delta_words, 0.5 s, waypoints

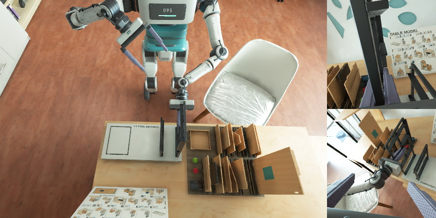R -35 607 553, 65 66 -37, -76 55 -35, 128. L 107 859 294, -3 26 -97, -100 0 3, 10. Base. Camera 1108, 1 90 44, 100 -2 0

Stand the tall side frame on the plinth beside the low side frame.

R right 0 L down 5 away 1 tipaway 0 close 10 B500500500
